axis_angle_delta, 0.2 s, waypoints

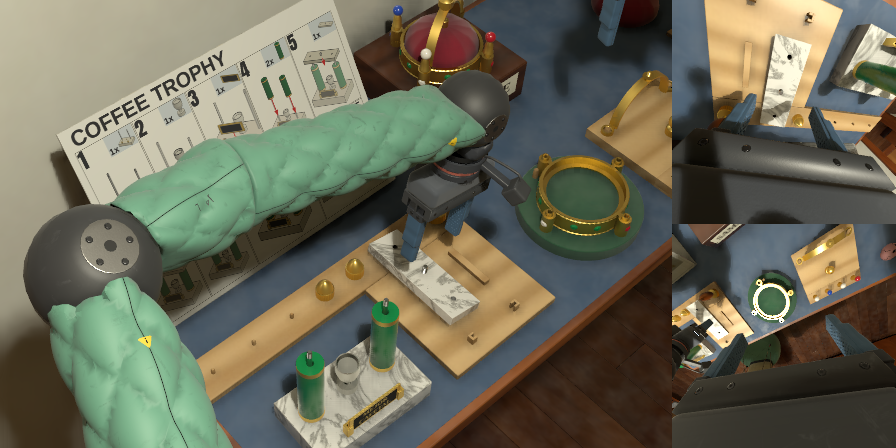R 744 -494 1096, 0 0 -100, 0 -100 0, 110. L 704 -187 879, -6 19 -98, -27 94 20, 74. Camera 18 292 1935, 56 -28 -78, -44 -90 0

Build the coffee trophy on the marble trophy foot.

right position: -0.1 0.0 0.0
left position: 0.0 -0.1 -2.0; rotation: 0.18 -0.01 -0.98 1.3
